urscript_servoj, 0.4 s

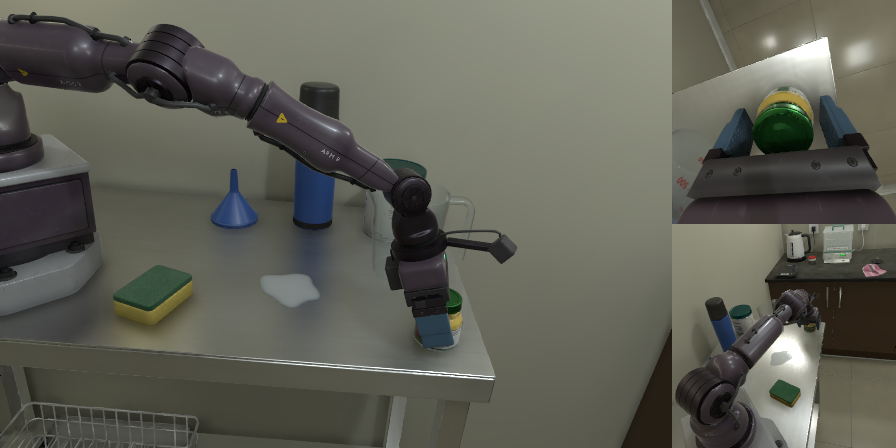R joints -23 82 37 46 -50 42 21, 497 379 895, 27 21 -94, 61 -80 0, 80. Camera 804 -130 1292, -64 64 -43, 68 73 7
servoj([-0.4098, 1.4371, 0.6387, 0.8068, -0.8761, 0.7354, 0.3587])
rq_move(37)

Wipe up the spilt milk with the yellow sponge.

servoj([-0.3221, 1.1790, 0.5999, 1.2009, -0.8887, 0.6503, 0.4898])
rq_move(0)
